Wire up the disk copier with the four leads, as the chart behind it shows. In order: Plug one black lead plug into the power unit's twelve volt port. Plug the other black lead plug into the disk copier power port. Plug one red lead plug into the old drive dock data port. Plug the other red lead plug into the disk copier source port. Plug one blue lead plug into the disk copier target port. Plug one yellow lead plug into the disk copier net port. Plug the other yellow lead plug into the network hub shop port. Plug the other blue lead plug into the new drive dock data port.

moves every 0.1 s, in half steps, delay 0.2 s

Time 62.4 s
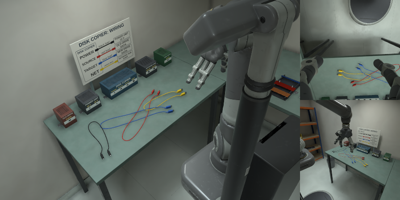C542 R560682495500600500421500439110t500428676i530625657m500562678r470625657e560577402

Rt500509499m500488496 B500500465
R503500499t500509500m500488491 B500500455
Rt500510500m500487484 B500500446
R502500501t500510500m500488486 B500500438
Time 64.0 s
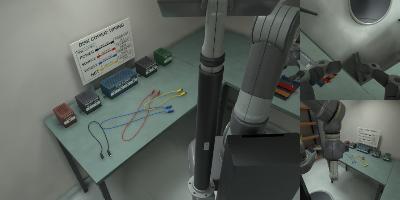C542 R637682472500600500400500505025t500472658i530625657m500520660r470625657e577577402

R497500501t500503498i500496504m500494497r500496504 B500500485
Rt500501499i500499500m500498499r500499500 B502500494
Rt500502501i500501499m500502501r500501499 B508500499
R499500502t500501501 B518500501
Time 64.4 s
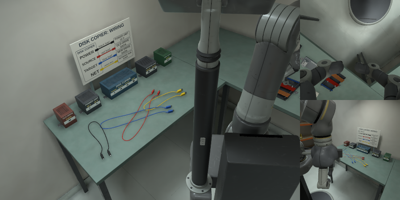C542 R643682468500600500401500512018t500476657i530623658m500517658r470623658e579577402

B530500501
B540500500
Rm500501500 B548500500
B555500500
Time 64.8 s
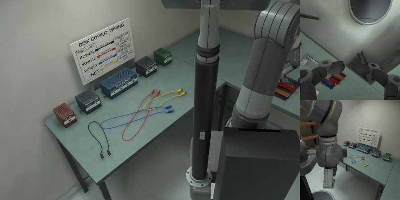C542 R644681477500600500401500512020t500477658i530625656m500520660r470625656e580577414

B561500500
B565500500
B566500500
B566500499
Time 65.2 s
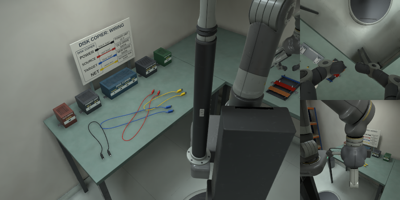C542 R647682502500600500401500512020t500477658i530625656m500521660r470625656e583577440

B563500499
B559500500
B553500500
B545500500
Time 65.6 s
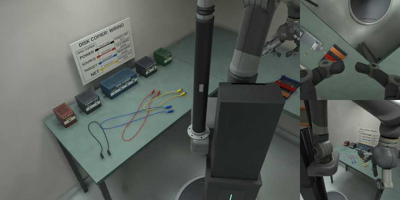C542 R651682530500600500401500512020t500477658i530625656m500521660r470625656e587577467

B536500500
B526500500
B515500500
B505500502
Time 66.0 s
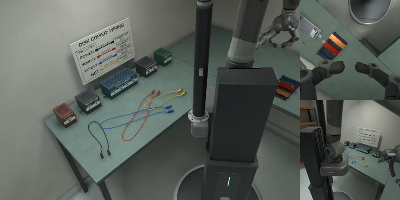C542 R653682549500600500401500512020t500477658i530625656m500521660r470625656e589577484

B500500509
B499500521
B500500533
R497500503 B500500544
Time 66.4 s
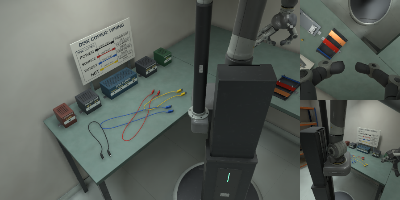C542 R652681552500600500401500510020t500477658i530625656m500521660r470625656e588577485

B500500555
B500500563
B500500569
R499500502 B500500573
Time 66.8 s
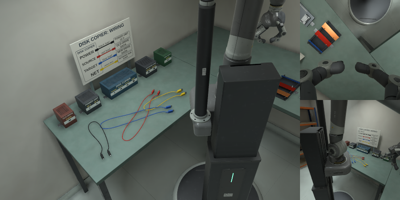C542 R638681562500600500400500496020t500477658i530625656m500521660r470625656e584577486

B500500576
B500500576
B500500574
B500500570
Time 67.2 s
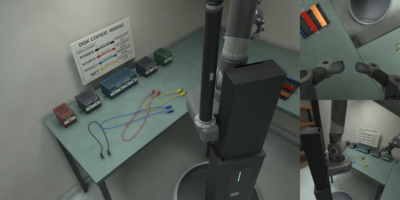C542 R614681573500600500404500474020t500477658i530625656m500521660r470625656e579577487

B500500564
B500500557
B500500548
B500500537
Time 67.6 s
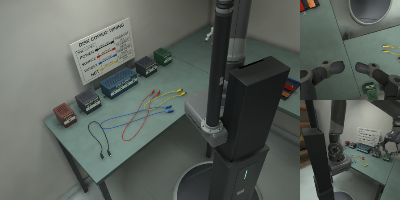C542 R590681578500600500411500454020t500477658i530625656m500521660r470625656e574577487

R502500501 B500500525
B500500512
R504500499
hold
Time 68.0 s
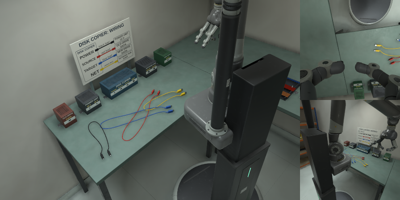C542 R578681578500600500416500445020t500477658i530625656m500521660r470625656e572577486

R500500500
hold
hold
hold
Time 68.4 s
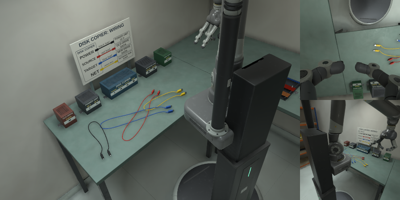C542 R579682578500600500416500445020t500477658i530625656m500521660r470625656e572577486

R484498490501512498500t500499500m500501500
R464496481501526496500
R441500469502538494500
R424508462503544492500
